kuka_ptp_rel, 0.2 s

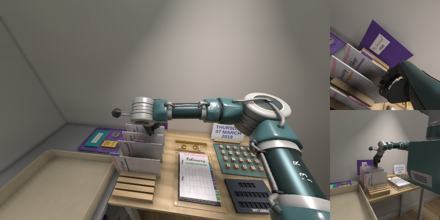R joints 102 18 -93 106 63 -90 94, 528 70 199, 1 0 -100, 99 -11 1, 0, tips 15 41 124, 24 54 125, 6 54 125, -10 40 65, -21 39 58. Torso joints 619. Base. Camera 143 -2 580, 84 0 -55, 0 -100 0

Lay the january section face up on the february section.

PTP_REL {A1 0.15, A2 0.00, A3 0.19, A4 -0.11, A5 0.20, A6 -0.11, A7 -0.19}
SET_thumb({thumb_x 1.1, thumb_y 4.8, thumb_z -3.4})
SET_index({index_x -0.1, index_y -3.0, index_z -2.2})
SET_middle({middle_x 0.1, middle_y -2.4, middle_z -2.5})
SET_ring({ring_x 0.0, ring_y 0.0, ring_z -1.2})
SET_little({little_x 0.1, little_y 1.0, little_z -1.2})
